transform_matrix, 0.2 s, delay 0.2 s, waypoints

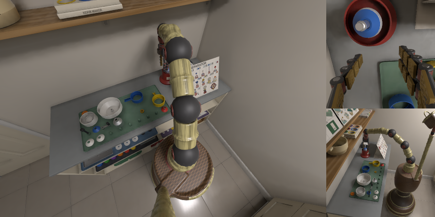R 648 -401 202, 0 0 -100, -97 25 0, 70. Base. Camera 31 140 821, 40 -35 -85, -66 -75 0
matrix: -0.248 -0.969 -0.002 0.648 -0.969 0.248 -0.004 -0.401 0.005 0.001 -1.000 0.202; gripper: 0.070
base: 0.000 0.000 0.000

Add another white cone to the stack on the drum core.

matrix: -0.250 -0.968 -0.002 0.621 -0.968 0.250 -0.001 -0.249 0.002 0.002 -1.000 0.195
